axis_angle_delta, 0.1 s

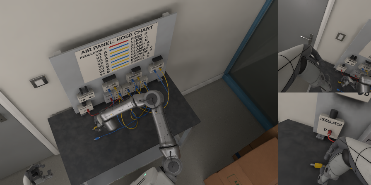R 654 -87 27, 8 32 -94, 95 -31 -2, 13, tips 16 30 122, 18 72 124, 7 47 80, -11 43 71. L 462 279 449, 15 -80 -59, -97 -24 8, 13, tips 16 -30 122, 18 -72 123, 7 -47 80, -11 -43 71. Base. Camera 10 137 1598, 36 -35 -87, -67 -75 2

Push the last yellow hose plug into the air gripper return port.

right position: 0.2 0.7 -1.3; rotation: 0.04 -0.65 -0.76 0.7; gripper: 1.3; thumb: 0.0 -0.1 -0.1; index: 0.0 0.0 0.1; middle: 0.0 -0.1 -0.1; ring: 0.0 0.0 0.0
left position: 0.0 0.0 0.0; gripper: 1.3; thumb: 0.0 0.0 0.0; middle: 0.0 0.0 0.0; ring: 0.0 -0.1 -0.1
base: 0.0 0.0 0.0
